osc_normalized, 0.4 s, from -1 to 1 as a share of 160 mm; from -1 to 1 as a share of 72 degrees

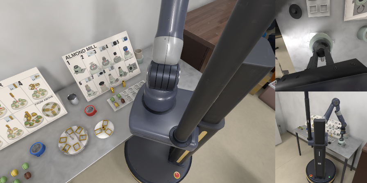R 87 -330 137, 0 0 -100, 91 -41 0, 24. Base. Camera 30 398 747, 20 -58 -79, -96 -29 -2

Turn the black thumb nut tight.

[0.000, 0.000, 0.000, 0.000, 0.000, -0.589, 0.74, 0.000, 0.000, 0.000]
